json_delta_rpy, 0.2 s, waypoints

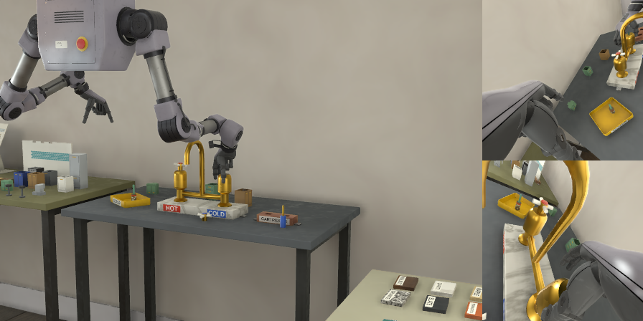R 448 -273 145, 0 0 -100, 72 70 0, 80, tips 19 -1 124, 25 93 125, 5 93 126, -11 40 66, -27 38 59. L 413 305 358, 0 0 -100, -85 53 0, 71, tips 15 12 123, 26 -105 125, 5 -44 74, -11 -40 66, -27 -38 59. Base. Camera -1674 -1403 561, 89 44 -14, 44 -90 0

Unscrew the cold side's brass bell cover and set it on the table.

{"right": {"position": {"x": 32.6, "y": -14.1, "z": 2.0}, "rotation": {"roll": -0.1, "pitch": -0.3, "yaw": 0.3}, "grip": 0.70, "thumb": {"thumb_x": -4.0, "thumb_y": 2.0, "thumb_z": 1.0}, "index": {"index_x": 0.0, "index_y": -0.8, "index_z": 0.0}, "ring": {"ring_x": 0.0, "ring_y": 0.0, "ring_z": 0.6}, "little": {"little_x": -0.2, "little_y": 0.3, "little_z": -0.2}}, "left": {"position": {"x": 0.8, "y": -0.5, "z": 0.1}, "thumb": {"thumb_x": 0.1, "thumb_y": 0.6, "thumb_z": 0.4}, "index": {"index_x": 0.2, "index_y": 0.0, "index_z": 0.3}, "middle": {"middle_x": 0.0, "middle_y": 0.3, "middle_z": -0.2}, "ring": {"ring_x": -0.1, "ring_y": 0.0, "ring_z": 0.1}, "little": {"little_x": -0.3, "little_y": 0.1, "little_z": 0.1}}, "base": {"forward": 0.0, "left": -0.1, "turn_left": 0.0}}
